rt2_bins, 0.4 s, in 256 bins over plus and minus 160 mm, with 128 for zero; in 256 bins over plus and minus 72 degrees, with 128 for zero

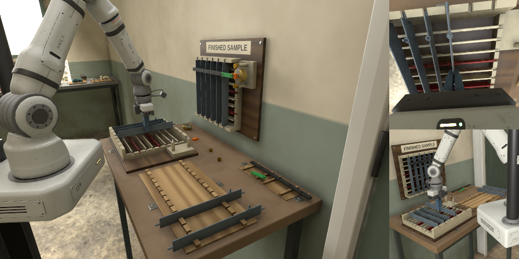R 294 376 67, 0 0 -100, 45 -90 0, 2. Base. Camera 493 -622 423, 1 94 -34, 100 -2 -3

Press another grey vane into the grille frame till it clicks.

0 128 128 116 128 128 128 255 128 128 128
